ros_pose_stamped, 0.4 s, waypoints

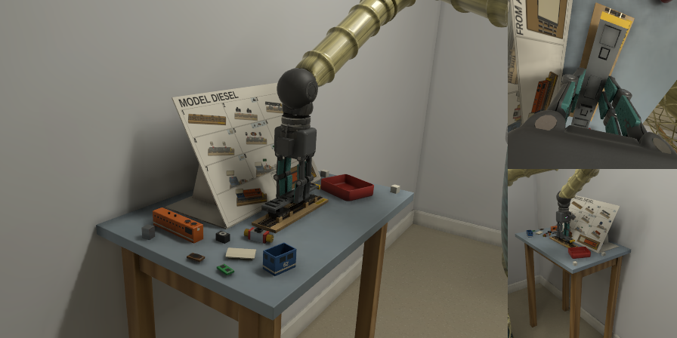R 576 -257 56, 0 0 -100, -98 21 0, 34. Camera 268 616 395, 40 -86 -30, -90 -43 1
pose: {position: {x: 0.5761, y: -0.2575, z: 0.0557}, orientation: {x: 0.629, y: -0.778, z: -0.003, w: 0.000}}
gripper: {position: 0.0343}

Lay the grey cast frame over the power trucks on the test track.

pose: {position: {x: 0.5754, y: -0.2575, z: 0.0373}, orientation: {x: 0.629, y: -0.777, z: -0.003, w: 0.000}}
gripper: {position: 0.0260}
